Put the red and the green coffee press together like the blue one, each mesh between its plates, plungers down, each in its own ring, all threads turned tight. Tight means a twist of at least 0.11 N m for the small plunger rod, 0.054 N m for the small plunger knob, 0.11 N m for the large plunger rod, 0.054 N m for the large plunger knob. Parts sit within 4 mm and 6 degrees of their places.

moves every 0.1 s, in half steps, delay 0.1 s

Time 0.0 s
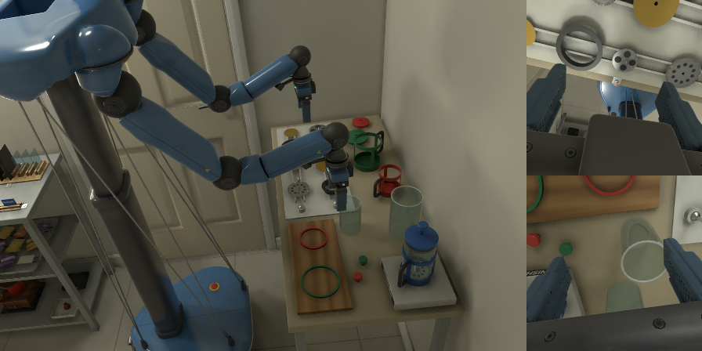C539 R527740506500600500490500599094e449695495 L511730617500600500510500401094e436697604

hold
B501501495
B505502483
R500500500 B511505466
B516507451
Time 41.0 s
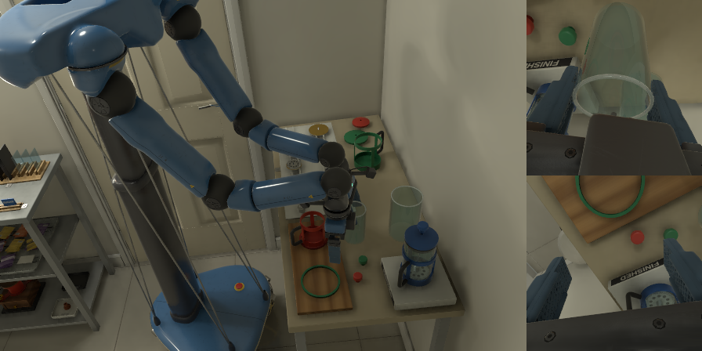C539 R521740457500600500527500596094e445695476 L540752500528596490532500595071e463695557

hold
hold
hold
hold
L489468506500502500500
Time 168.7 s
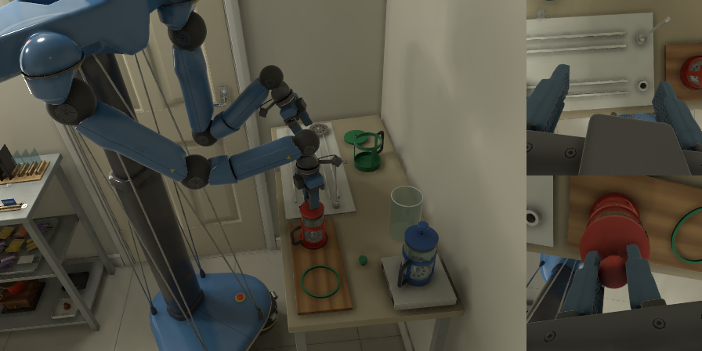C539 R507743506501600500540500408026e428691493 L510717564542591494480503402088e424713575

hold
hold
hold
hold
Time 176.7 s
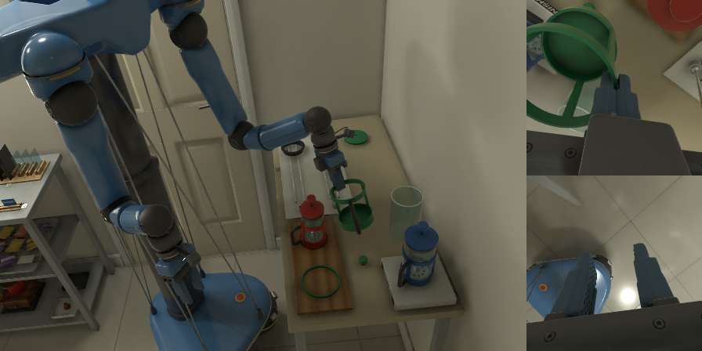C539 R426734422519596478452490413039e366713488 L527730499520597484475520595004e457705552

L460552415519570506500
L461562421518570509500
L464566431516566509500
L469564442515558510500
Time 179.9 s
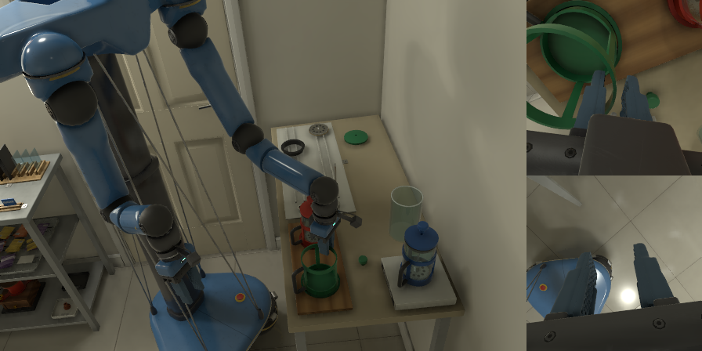C539 R426734422519596478452490413039e366713488 L515759472499600499555501583020e464695533

L500484500
L498458501
L509448509500498496500
L530456523500494491500
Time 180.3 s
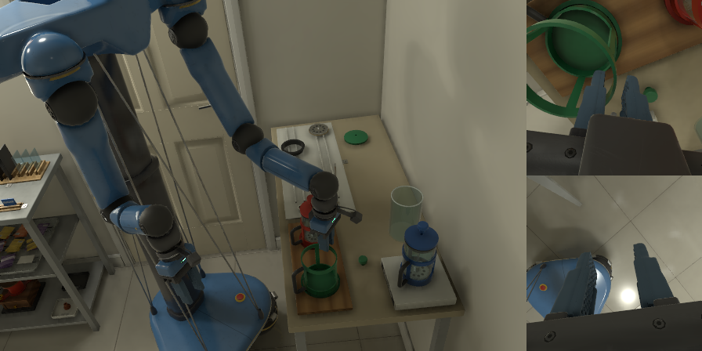C539 R426734422519596478452490413039e366712488 L515752473501600499555500584020e463695534

L555468539498488488500
L578478558495484482500
L593484569495482478512
L597484573494480476500
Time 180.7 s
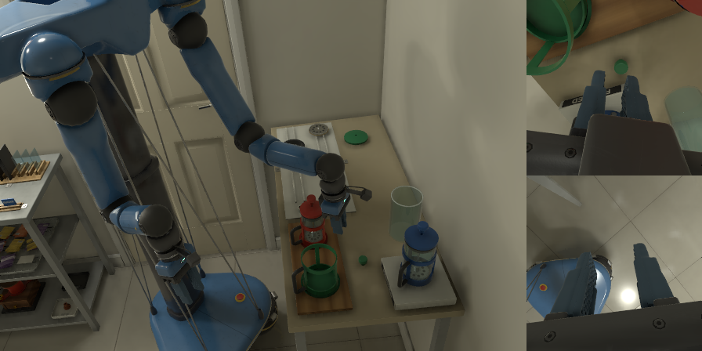C539 R426734422519596478452490413039e366713488 L531746485514599497545496589020e465698540

L596480571491480475500
L595480572491482475500
L596478571491482475500
L595478570491482475500
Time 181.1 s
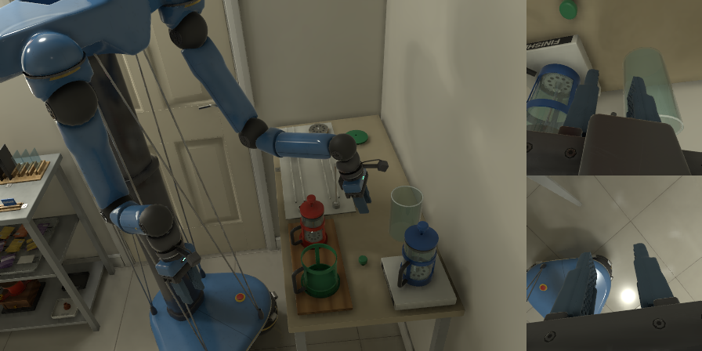C539 R426734422519596478452490413039e366713488 L553742501532594494530496595032e468699548

L593482569491482478500
L589484566491484478500
L575486556490486481500
L555490541493490486500
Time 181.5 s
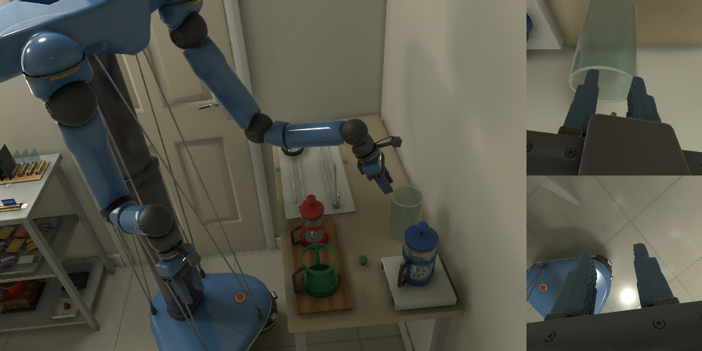C539 R426734422519596478452490413039e366713488 L572738515548588492518499598032e472699554

L534494525495494491500
L512496510
L501498502
hold
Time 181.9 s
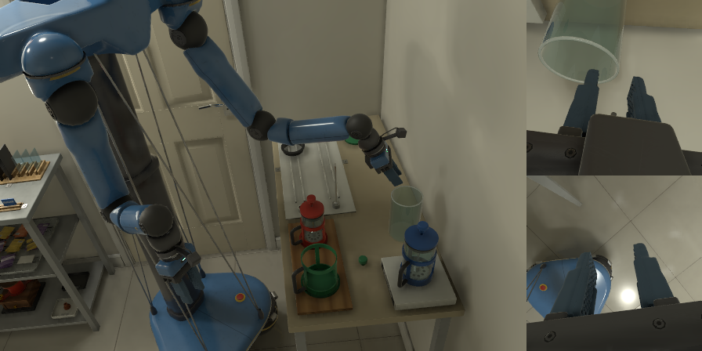C539 R426734422519596478452490413039e366712488 L576738519551586492515500599032e474698555

hold
L513522502
L527542504
L528544501
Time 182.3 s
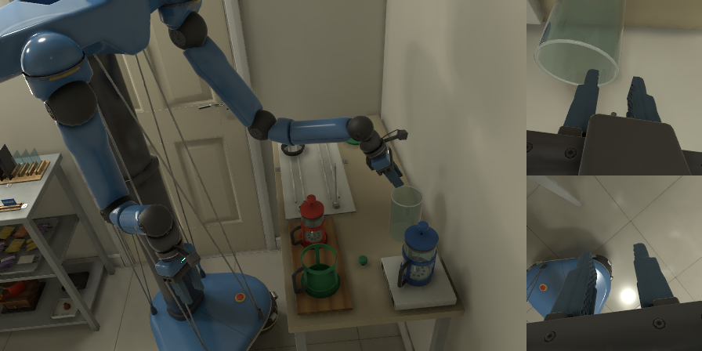C539 R426734422519596478452490413039e366713488 L579742519551586492515500599032e476697555

L524538499
L521536498
L519530497
L511516499
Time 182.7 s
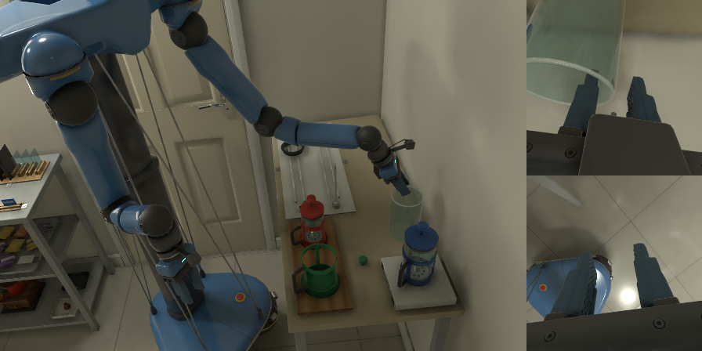C539 R426734422519596478452490413039e366712488 L584751518551586492515500599032e480694553

L503504501
hold
L498500501499500498468
hold
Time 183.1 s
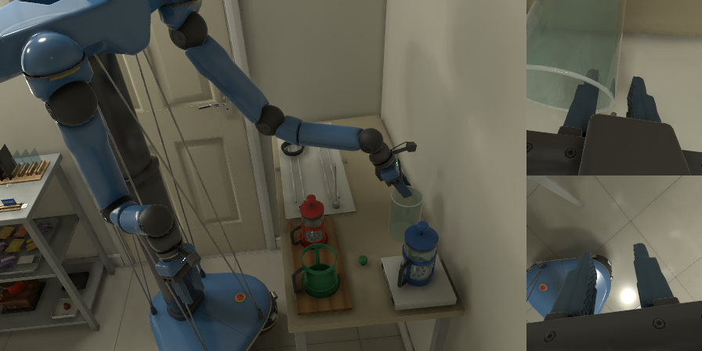C539 R426734422519596478452490413039e366712488 L584751518552585492515500599032e480693553

hold
hold
hold
hold
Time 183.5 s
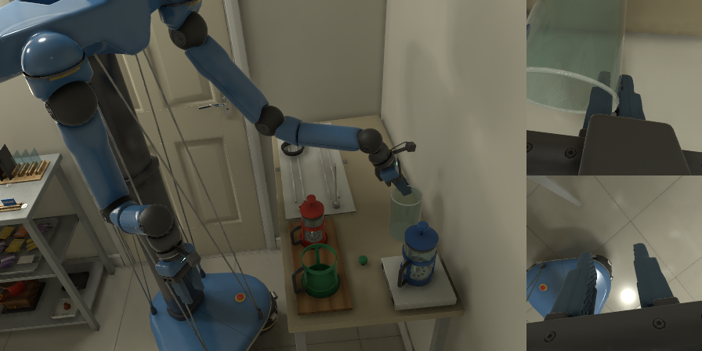C539 R426734422519596478452490413039e366712488 L584751518552585492515501599009e480694554

L500496500
L500478500
L500458500
L500452500500500500500
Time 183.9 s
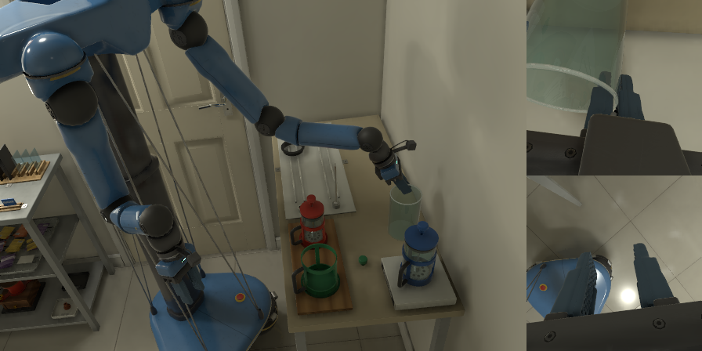C539 R426734422519596478452490413039e366713488 L585747518551585492515500599009e480694554

L500458500
L499472498
hold
hold
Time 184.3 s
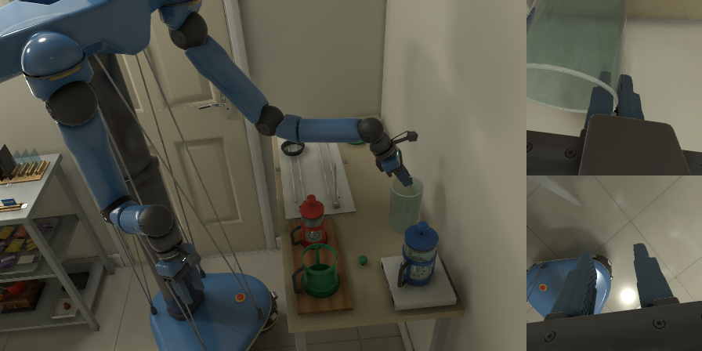C539 R426734422519596478452490413039e366713488 L584741518551585492515500599009e480693553

hold
L475484486500504500500
L447470469499508498500
L429458456497510499500
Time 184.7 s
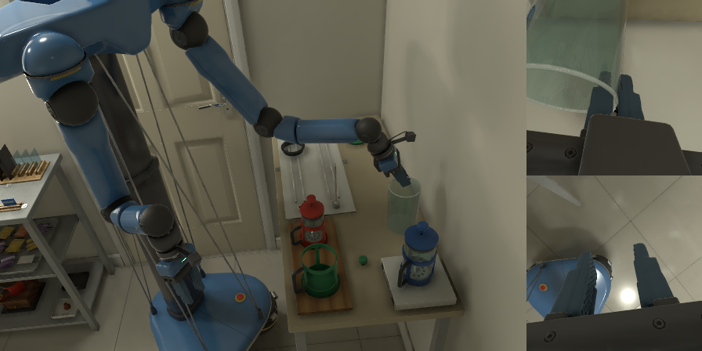C539 R426734422519596478452490413039e366713488 L579739515551585491518500598009e476696553

L417450446498512501500
L414446444500514500500
L414446444500514500500
L414448444498514501500
